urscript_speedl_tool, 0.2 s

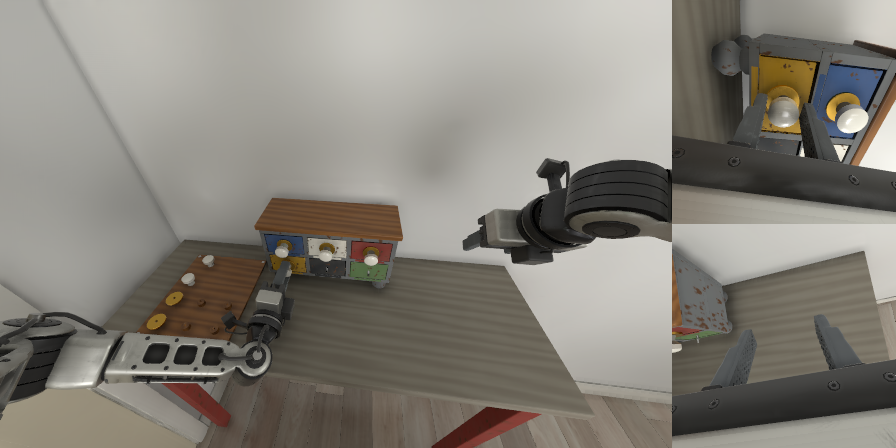R 282 291 306, 7 83 56, 99 0 -11, 62. L -128 448 375, 12 0 99, 11 -99 -2, 36. Base. Camera 527, 0 62 79, 100 0 0

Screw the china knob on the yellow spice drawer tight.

speedl(in_tool([0.000, 0.000, 0.000, 0.00, 0.00, 0.00]), a=5) # right
rq_move(110) # right
speedl(in_tool([-0.001, 0.004, -0.004, 0.00, 0.01, -1.84]), a=5) # left
rq_move(200) # left
set_base([0.000, 0.000, 0.00])
